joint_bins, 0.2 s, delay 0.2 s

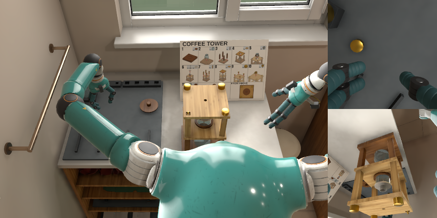R joints 61 86 -22 131 -61 76 79, 328 -171 1133, 14 53 -84, -97 24 0, 126, tips 0 -75 146, 12 74 147, -12 74 147. L joints 74 79 -75 66 -79 81 -55, 495 519 927, -1 -2 -100, 54 -84 1, 42, tips 0 30 145, 12 -29 146, -12 -29 146. Torso joints 485. Base. Camera -471 95 1971, 67 10 -74, 11 -99 -4

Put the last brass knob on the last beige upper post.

128 128 128 128 128 128 128 255 128 128 128 128 128 128 128 128 128 120 126 127 118 130 119 140 86 128 128 128 128 128 128 128 128 128 128 128 128 128
